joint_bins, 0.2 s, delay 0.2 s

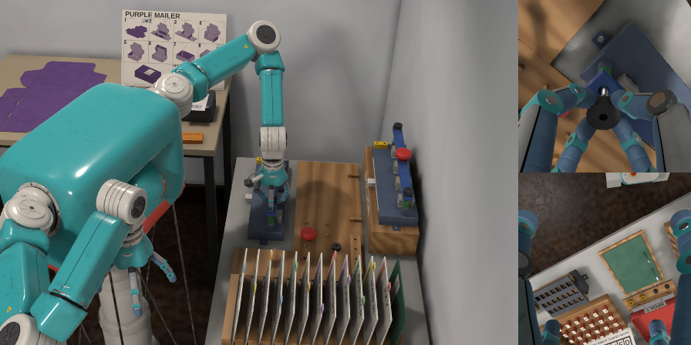R joints 68 63 -26 136 -65 115 -128, 282 -248 401, 0 0 -100, 79 62 0, 126, tips 0 -73 123, 72 0 123, 0 72 123, -72 0 123. L joints 74 91 -107 134 71 -55 84, 283 379 140, 1 0 -100, -92 -38 -1, 21, tips 0 16 123, 18 0 122, 0 -18 123, -17 0 123. Torso joints 554. Base. Camera 896 -935 1388, -35 70 -62, 89 45 1

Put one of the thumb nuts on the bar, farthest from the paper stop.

128 128 128 128 128 128 128 255 128 128 128 128 128 128 128 128 128 128 128 128 124 125 127 126 123 131 130 12 128 128 128 128 128 128 128 128 128 128 128 128 128 128 128 128
